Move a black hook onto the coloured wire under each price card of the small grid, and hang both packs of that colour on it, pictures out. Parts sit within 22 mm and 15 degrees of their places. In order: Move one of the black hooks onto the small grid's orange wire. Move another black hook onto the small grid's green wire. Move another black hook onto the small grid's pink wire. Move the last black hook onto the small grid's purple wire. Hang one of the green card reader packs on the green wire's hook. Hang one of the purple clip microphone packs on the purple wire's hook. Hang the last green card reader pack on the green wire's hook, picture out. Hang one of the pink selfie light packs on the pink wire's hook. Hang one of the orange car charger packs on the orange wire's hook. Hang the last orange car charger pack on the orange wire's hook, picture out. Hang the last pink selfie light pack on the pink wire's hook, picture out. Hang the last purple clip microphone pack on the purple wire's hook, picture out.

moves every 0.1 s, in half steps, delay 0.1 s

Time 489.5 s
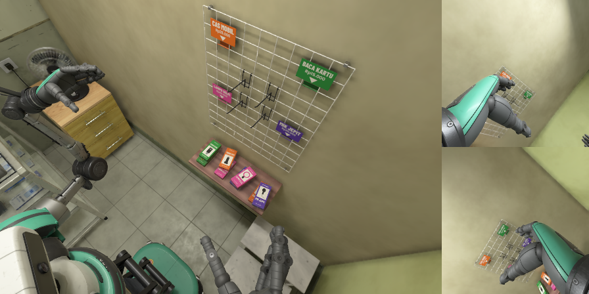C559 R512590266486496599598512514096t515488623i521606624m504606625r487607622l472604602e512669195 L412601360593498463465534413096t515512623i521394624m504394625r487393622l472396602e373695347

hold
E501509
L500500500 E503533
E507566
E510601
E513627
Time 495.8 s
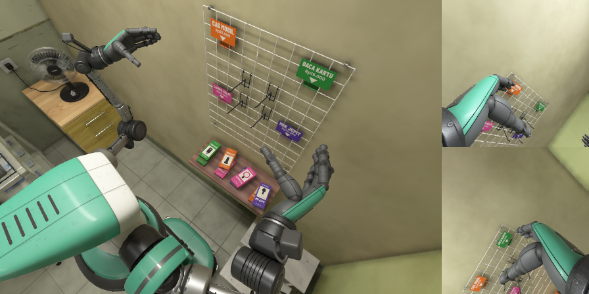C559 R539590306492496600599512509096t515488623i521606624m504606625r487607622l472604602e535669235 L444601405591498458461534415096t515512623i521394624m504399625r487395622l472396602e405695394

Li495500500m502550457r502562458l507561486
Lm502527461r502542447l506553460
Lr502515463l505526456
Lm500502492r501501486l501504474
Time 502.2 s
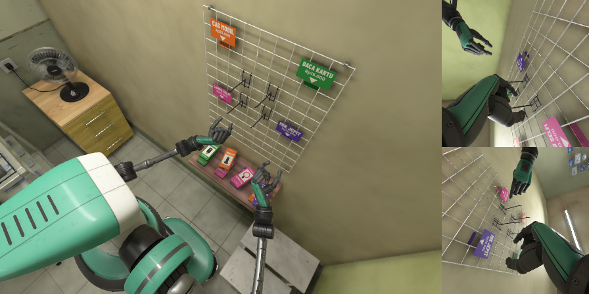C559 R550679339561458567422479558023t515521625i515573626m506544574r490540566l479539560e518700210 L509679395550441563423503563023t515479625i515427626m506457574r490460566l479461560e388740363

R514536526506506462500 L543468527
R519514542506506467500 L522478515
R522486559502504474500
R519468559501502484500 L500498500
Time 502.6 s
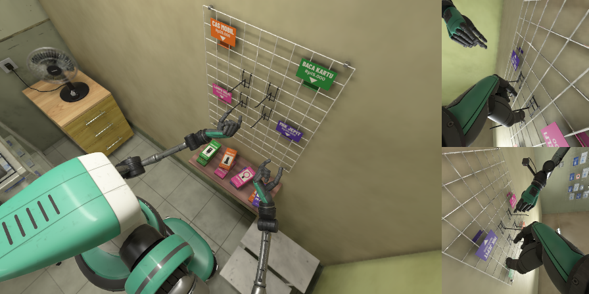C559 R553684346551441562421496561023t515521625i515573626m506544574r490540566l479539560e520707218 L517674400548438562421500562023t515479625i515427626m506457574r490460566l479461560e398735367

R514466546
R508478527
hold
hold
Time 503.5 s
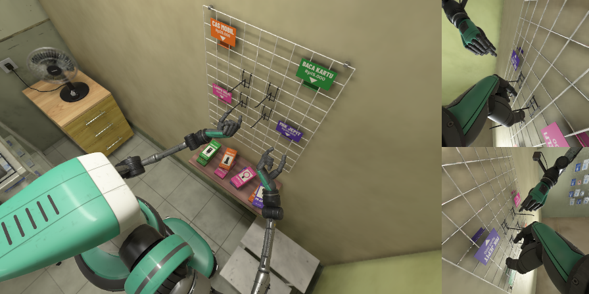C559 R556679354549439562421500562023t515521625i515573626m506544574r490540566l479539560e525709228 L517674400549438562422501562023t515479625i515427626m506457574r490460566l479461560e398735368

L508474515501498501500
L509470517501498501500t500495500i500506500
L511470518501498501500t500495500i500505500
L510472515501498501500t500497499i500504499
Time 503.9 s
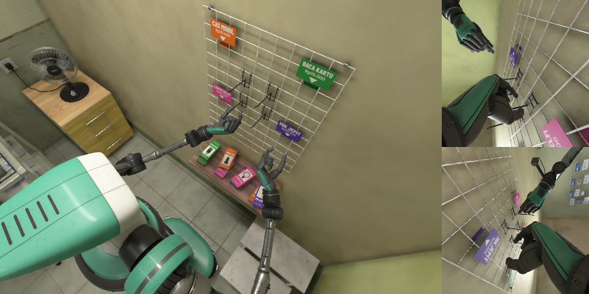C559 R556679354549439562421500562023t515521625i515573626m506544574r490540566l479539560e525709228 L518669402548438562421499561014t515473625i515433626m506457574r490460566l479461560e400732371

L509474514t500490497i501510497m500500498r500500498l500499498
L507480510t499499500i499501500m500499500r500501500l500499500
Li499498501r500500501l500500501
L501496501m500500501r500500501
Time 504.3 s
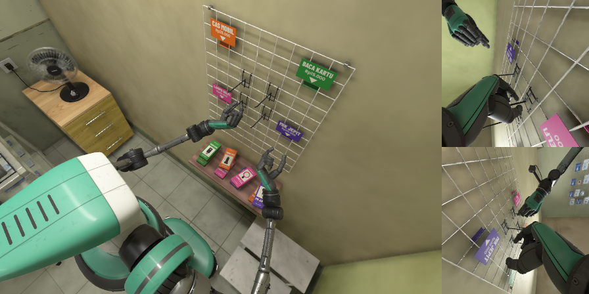C559 R556679354549439562421500562023t515521625i515573626m506544574r490540566l479539560e525709228 L520664405548438562420498560002t515466623i516441624m506457573r490460565l479460559e402728375

hold
hold
Lt500497500i500503500
L501500499499500499500t501495500i501505500
Lt501495500i501506500
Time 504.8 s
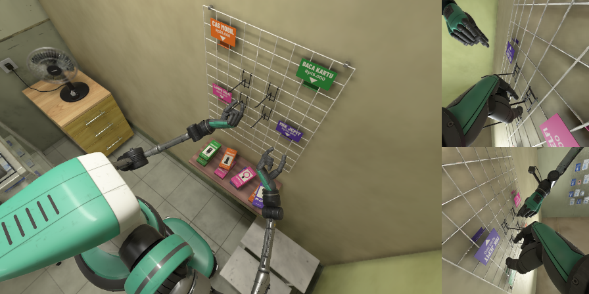C559 R556679354549439562421500562023t515521625i515573626m506544574r490540566l479539560e525709228 L520664405548438562420498560007t515469624i515437626m506457574r490460566l479461560e402727375

Lt500495500i501506500
Lt500496500i501506500
Lt500496500i501506500
Lt500495500
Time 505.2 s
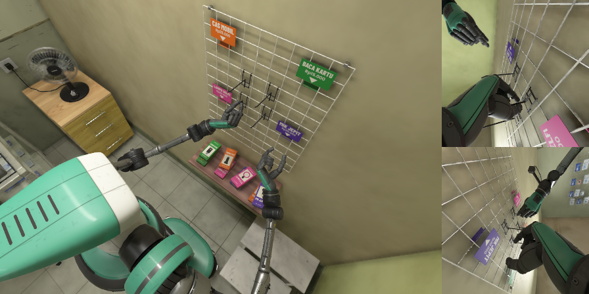C559 R556679354549439562421500562023t515521625i515573626m506544574r490540566l479539560e525709228 L521664405548438562420499560000t515463624i516445626m506457574r490460566l479461560e403728375

Lt500497498i500504498l500500499
Lt501493497i501508497m500500497r500500497l500500497
hold
L500498500t501492498m500500497r500500497l501500497
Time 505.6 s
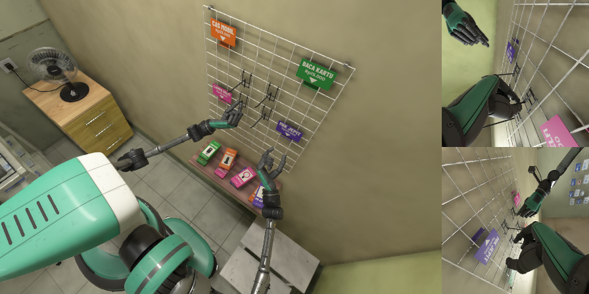C559 R556679354549439562421500562023t515521625i515573626m506544574r490540566l479539560e525709228 L520664405548438563420499560000t515462625i516447626m506457574r490460566l479461560e403728375

L499494499m500500497r500500497l501499497
L499488499m500500497r500500497
L500480500
L500476500i501508497m500500497r500500497l500500498
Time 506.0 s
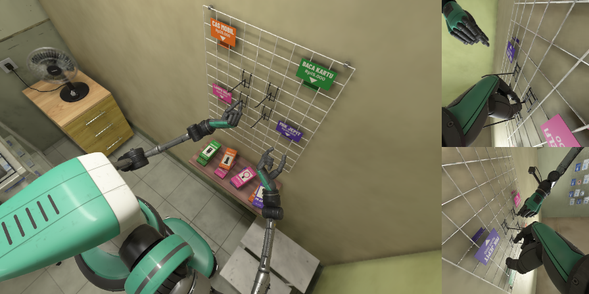C559 R556679354549439562421500562023t515521625i515573626m506544574r490540566l479539560e525709228 L520663405548438563420499560000t515461624i517447626m506456569r490460561l479460555e403727375

R493500507 L500478500
R484502515 L499484501m500500497r500499498l500499498
R468504528 L499490501
R453508541 L497494500
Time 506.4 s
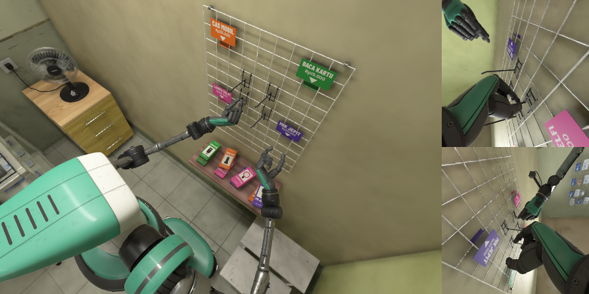C559 R554679355549439562421500562023t515521625i515573626m506544574r490540566l479539560e524710229 L521659405548438563420499560000t515462624i516447625m506456566r490460559l479460553e404725377

R438510557 L494498492i501507498m500499499r499499499
R430508566 L487498485
R438496573 L474494476
R453480574499498499500 L462486470
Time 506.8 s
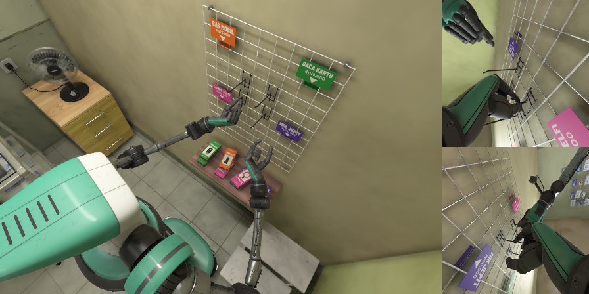C559 R543680366549438562421500562023t515521625i515573626m506544574r490540566l479539560e522719238 L519658404548438563420499560000t515461624i516447626m506456565r490459558l479459552e403725377

R478464564 L456462489
R500456550 L457436514e469462545
R514462532499500501500 L457420531e468442558
R513474518 L459420535e467434556
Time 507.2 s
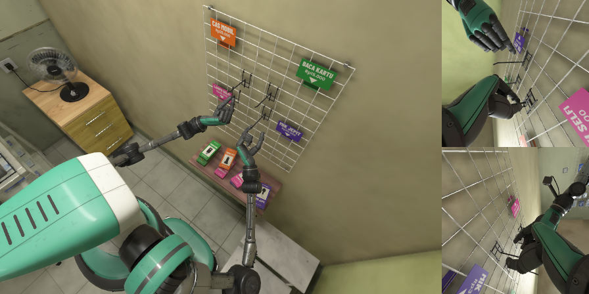C559 R538676378548438562421500562023t515521625i515573626m506544574r490540566l479539560e523720252 L512653401547438563420499560000t515461624i516447626m506455565r490459558l479459552e397723382

L456418536499502501500e464430554
R501494499 L456418536
L456420533
L460422534
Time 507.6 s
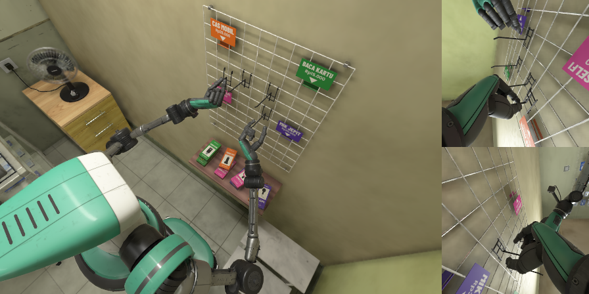C559 R540671381549439562421500561023t515521625i515573626m506544574r490540566l479539560e525718255 L502634409548439563420499561000t515461624i516447626m506455565r490459558l479459552e390709392

L466432534
L476446532
L491468524501500501500
L504486520
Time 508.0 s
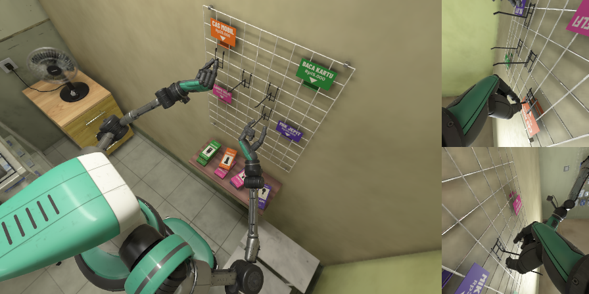C559 R539671381549439562421500561023t515521625i515573626m506544574r490540566l479539560e525718254 L495620416548439563420500561000t515461624i516447626m506455565r490459558l479459552e383695398

L507496510
hold
hold
hold
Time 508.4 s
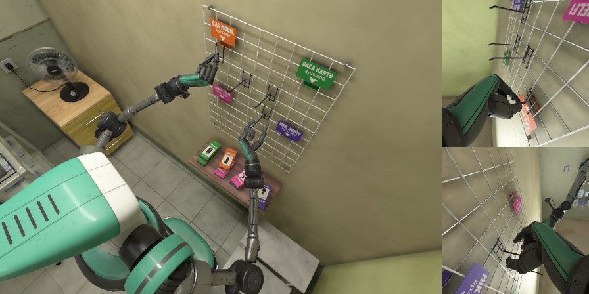C559 R540671381549439562421500561023t515521625i515573626m506544574r490540566l479539560e525718254 L496618418548438562420499560000t515461624i516447626m506455565r490459558l479459552e383692399

hold
R503492508t500505500i500494500 L499500501496504502500
R506484514 L499500501494508503500
R509478519t500505500i500494500 L500500506494510503500
R511474521501500499500t500505500i500494500 L502500510497508503500
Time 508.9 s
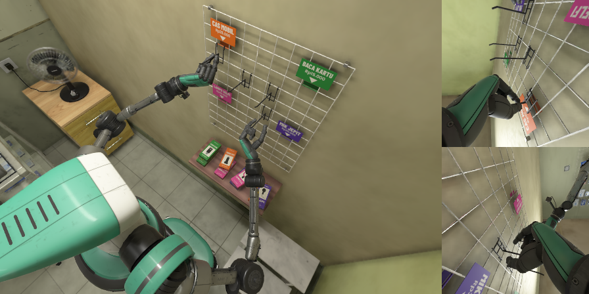C559 R540670382549439562421500562019t515523625i515570626m506543574r490540566l479539560e525717256 L496618418550440563421500562000t515461624i516447626m506455565r490459558l479459552e381690399

R511474518t500505500 L503498508
R508478512t500502499i500496499 L502498504
Rt500508498i501491498m500500498r500500498l500501498
Rt499501500i499500500m500501500r500500499l500501500
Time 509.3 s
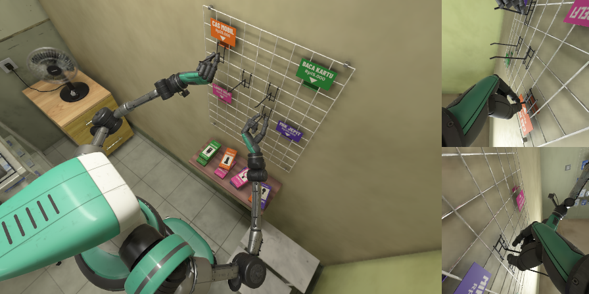C559 R542665386548438562421500561009t516529624i516563626m506543574r490540566l479539560e527714260 L496618420553442561424500565000t515461624i516447626m506455565r490459558l479459552e379687400

Rm500500501r500500501
R500498500i499504501m500500501r500500501l500500501 L499500499
hold
hold
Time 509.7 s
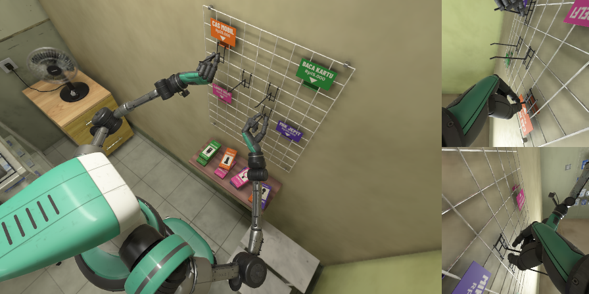C559 R542665386548438562421500561007t515531624i515562626m506544574r490540566l479540560e527714260 L496618420553442561424500565000t515461624i516447626m506455565r490459558l479459552e379687400

R501500499t500503500i500497500 L500498500
R501500499500500503500t500505500i501494500 L500496500
Rt500505500i501494500
Rt500505500i501494500
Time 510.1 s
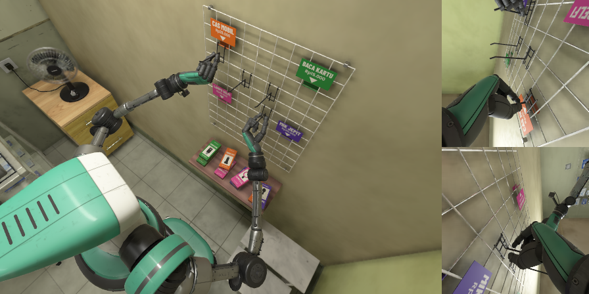C559 R543665387549439562421499561003t515534624i516559626m506544574r490540566l479539560e527714260 L496618420553442561424500565000t515461624i516447626m506455565r490459558l479459552e379687400

Rt500505500i500494500
Rt500505500i501494500 L500498500
Rt500503500
Rt501504498i501494498m500500499r500500499l500500499
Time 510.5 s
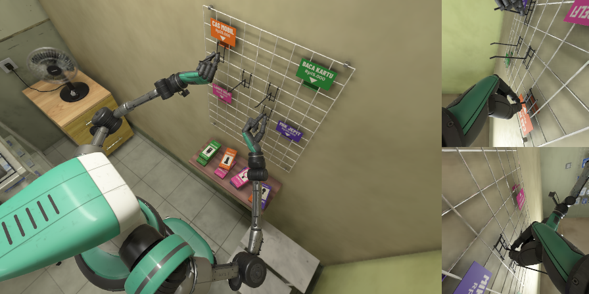C559 R543665387549439562421499561000t515537625i516554626m506544574r490540566l479539560e527714260 L496618420553442561424500565000t515461624i516447626m506455565r490459558l479459552e379686400

Rt501508497i501492497m500500497r500500497l500500497
Rl501500497
Rt500509497i501492497m500500497r500500497
Rm500500497r500500497l501501498 L503500503500500497500
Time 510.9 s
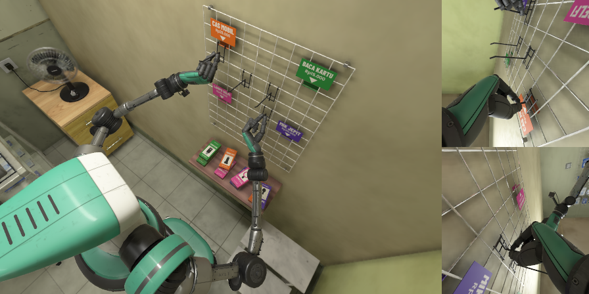C559 R543665387549439562421499561000t515538624i516553626m506544572r490540563l479540557e527714260 L496618420553442561424500565000t515461624i516447626m506455565r490459558l479459552e379686400

Rm500500497l500500498 L506498508
Rt501508498m500500497r500500497l500500498 L509500511
Rm500500497r500500497l500500498 L507498510
hold
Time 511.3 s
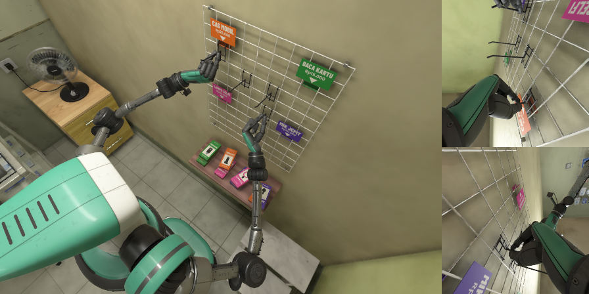C559 R543665387549439562421499561000t515538624i516553626m506544568r490540561l479540555e527714260 L497618421552441561424500565000t515461624i516447626m506455565r490459558l479459552e381687400

Rm500500497r500501498l500501498
hold
hold
Rm500501500r500502499
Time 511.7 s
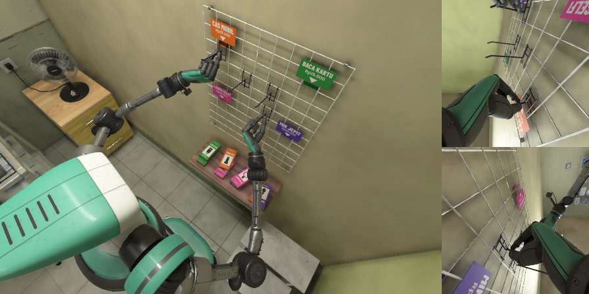C559 R543665386549439562421499561000t515538625i516553626m506544565r490541558l478541552e527714260 L498618422552441561424500565000t515461624i516447626m506455565r490459558l479459552e381687400

hold
hold
L500502500497502503500
L499506499496502504500
L499508499496500504500
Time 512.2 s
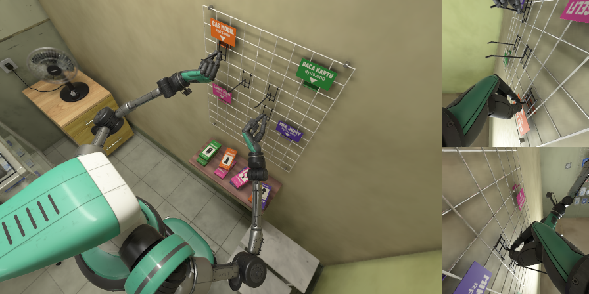C559 R543665387549439562421499561000t515538625i516553626m506545565r490542557l478541552e527714260 L498618422553441561424500565000t515461624i516447626m506455565r490459558l479459552e381686400

L499512499
L499512499500500500500
L500510500501500499500
L500506500
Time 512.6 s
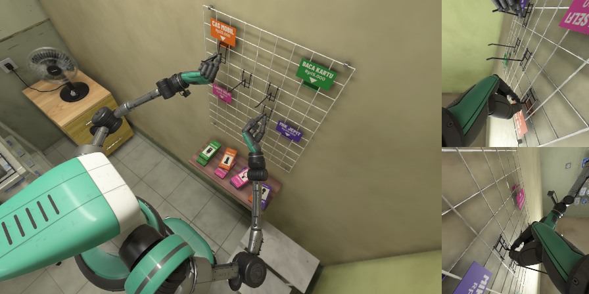C559 R543665386549439562421499561000t515538625i516553626m506545565r490542557l478541552e527714260 L498620422554444563424500566000t515461624i516447626m506455565r490459558l479459552e380686400

L500502500501500499500
hold
Lt500495498i501505498r500499500
Lm500500502r500500501l500500501
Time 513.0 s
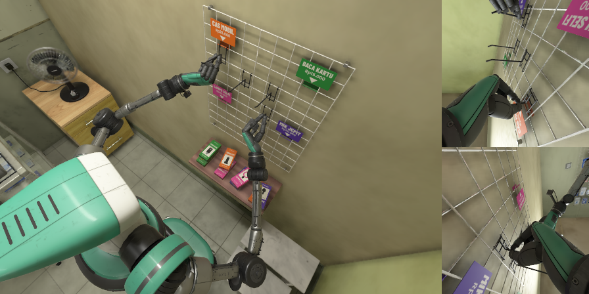C559 R543665387549439562421499561000t515538625i516553626m506545565r490542557l478541552e527714260 L498621422554443562425500566000t515462624i516447626m506455565r490458558l479459552e380688400

Lr500500502l500501502
Lt500495499m500501502
Lm500501502
Lt500496499i500503499m500500501
R499494499 Lt500499500i500501500m500499500
R499488499 Lt500500499i500499500m500499499
R500480500 Lt500501500i500499500
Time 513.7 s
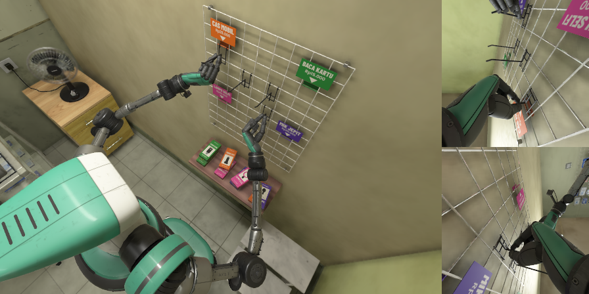C559 R543665387549439562421499561000t515538625i516553626m506545565r490542557l478541552e527714260 L498621422554443562425500566000t515462625i516446626m506456567r490459560l478460554e380688400

R500476500 L499500499t500502500i500498500
R499476499 L497508497t500503500i500498500
R499482499 L493520493t500506500i499493500m500501501r500500501
L485538481t501511500i499488500m500501503r500501503l500500502
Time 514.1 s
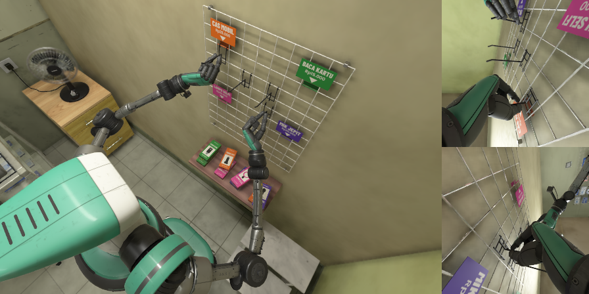C559 R543660386549439562421499561000t515538625i516553626m506545565r490542557l478541552e528712261 L497622422554443562425500566000t514464624i516445626m506455567r490459560l478460554e380688400

R499496499 L476552467t501515500i499484500m500501505r500501504
R495500493 L477558446t500511500m500500505r500501504
R488498483 L486552430m500501503r500500502l500500502
R480494468t502509497i501493498 L521532421m500500502r500500502
